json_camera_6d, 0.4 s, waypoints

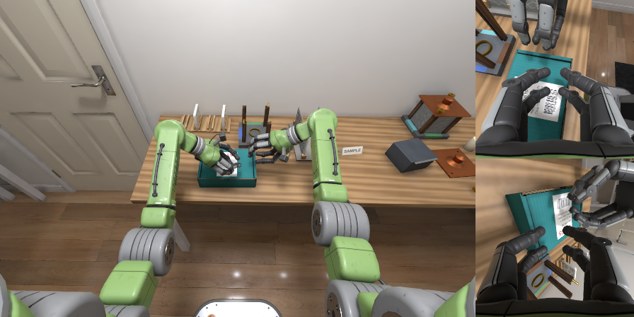R 64 -16 793, -74 35 58, -67 -52 -53, 26, tips 18 -22 147, 18 20 147, -18 21 147, -18 -21 147. L -15 18 772, 70 35 63, 16 78 -61, 14, tips 18 16 147, 18 -15 146, -18 -15 146, -18 15 147. Base. Head 0 52. Camera 1553, 0 -62 -79
{"right": {"position": [0.064, -0.016, 0.793], "rotation": [-0.112, 0.780, -0.616, -0.668, -0.518, -0.535], "gripper": 0.026, "thumb": [0.018, -0.022, 0.147], "index": [0.018, 0.020, 0.147], "middle": [-0.018, 0.021, 0.147], "ring": [-0.018, -0.021, 0.147]}, "left": {"position": [-0.015, 0.018, 0.772], "rotation": [0.701, -0.523, -0.485, 0.159, 0.778, -0.608], "gripper": 0.014, "thumb": [0.018, 0.016, 0.147], "index": [0.018, -0.015, 0.146], "middle": [-0.018, -0.015, 0.146], "ring": [-0.018, 0.015, 0.147]}, "base": [0.000, 0.000, 0.000], "head": [0.001, 0.899]}

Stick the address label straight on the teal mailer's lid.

{"right": {"position": [0.105, -0.052, 0.723], "rotation": [-0.345, 0.736, -0.583, -0.625, -0.643, -0.442], "gripper": 0.060, "thumb": [0.018, -0.038, 0.147], "index": [0.018, 0.038, 0.147], "middle": [-0.018, 0.038, 0.147], "ring": [-0.018, -0.038, 0.147]}, "left": {"position": [-0.085, -0.022, 0.738], "rotation": [0.675, -0.606, -0.420, 0.307, 0.749, -0.587], "gripper": 0.060, "thumb": [0.018, 0.038, 0.147], "index": [0.018, -0.038, 0.146], "middle": [-0.018, -0.038, 0.146], "ring": [-0.018, 0.038, 0.147]}, "base": [0.000, 0.000, 0.000], "head": [0.001, 0.899]}
